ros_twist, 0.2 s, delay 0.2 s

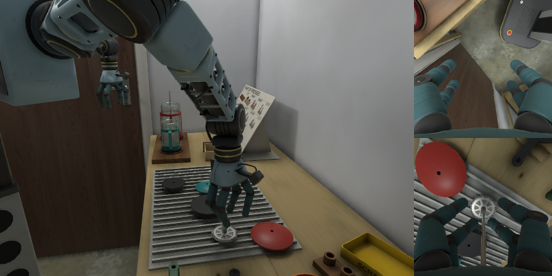R 248 -492 845, -1 -8 -100, -99 15 0, 43, tips 19 -29 131, 19 30 131, -19 15 131, -19 -16 131. L 383 203 999, 0 0 -100, -97 -26 0, 80, tips 19 48 131, 19 -48 131, -19 -48 131, -19 48 131. Base. Camera -177 -793 1201, 71 62 -32, 66 -76 -1

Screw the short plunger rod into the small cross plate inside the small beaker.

right_twist: {linear: {x: 0.027, y: 0.023, z: -0.002}, angular: {x: 0.01, y: 0.02, z: 2.17}}
right_gripper: {position: 0.043}
right_thumb: {thumb_x: 0.000, thumb_y: 0.000, thumb_z: 0.000}
right_index: {index_x: 0.000, index_y: 0.000, index_z: 0.000}
right_middle: {middle_x: 0.000, middle_y: 0.000, middle_z: 0.000}
right_ring: {ring_x: 0.000, ring_y: 0.000, ring_z: 0.000}
left_twist: {linear: {x: 0.000, y: 0.000, z: 0.000}, angular: {x: 0.00, y: 0.00, z: 0.00}}
left_gripper: {position: 0.080}
left_thumb: {thumb_x: 0.000, thumb_y: 0.000, thumb_z: 0.000}
left_index: {index_x: 0.000, index_y: 0.000, index_z: 0.000}
left_middle: {middle_x: 0.000, middle_y: 0.000, middle_z: 0.000}
left_ring: {ring_x: 0.000, ring_y: 0.000, ring_z: 0.000}
cmd_vel: {linear: {x: 0.000, y: 0.000}, angular: {z: 0.00}}
